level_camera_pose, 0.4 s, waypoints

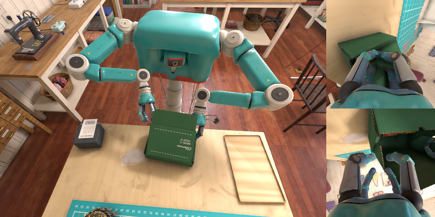R -82 638 395, 15 56 -81, 58 -72 -39, 37, tips 0 -26 123, 25 0 123, 0 25 123, -25 0 123. L 133 680 306, -19 66 -72, 62 -49 -61, 0, tips 0 6 123, 6 0 122, 0 -8 123, -8 0 122. Base. Camera 1683, -2 81 58, 100 2 0
R479659349515556419558428461037t500500500i500500500m500500500r500500500 L533670326481566428562451439000t500500500i500500500m500500500r500500500 B500500500

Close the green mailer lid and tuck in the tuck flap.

R474654352555543429549414486037t500501500m500501500 L533671326481568429562452438000t500472477i462501454m500538463r537502464
